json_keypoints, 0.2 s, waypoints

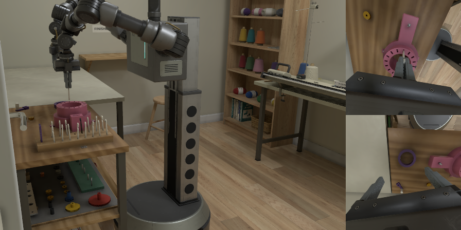R 458 -328 220, 0 0 -100, -24 97 0, 110. L 474 -57 175, 0 0 -100, -100 2 0, 3. Base. Camera 807 1631 531, -45 -85 -29, -88 47 2
{"right": {"points": [457.5, -328.1, 339.5, 473.1, -391.6, 219.7, 442.5, -265.2, 219.4]}, "left": {"points": [473.3, -56.6, 295.2, 462.0, -56.4, 175.1, 485.2, -56.8, 175.2]}, "base": [0.0, 0.0, 0.000]}

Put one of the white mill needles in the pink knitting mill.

{"right": {"points": [458.2, -328.9, 339.7, 473.0, -391.5, 219.4, 442.3, -265.2, 220.0]}, "left": {"points": [473.7, -55.9, 269.6, 463.9, -55.7, 149.5, 484.3, -56.1, 149.6]}, "base": [0.8, 0.0, -0.001]}
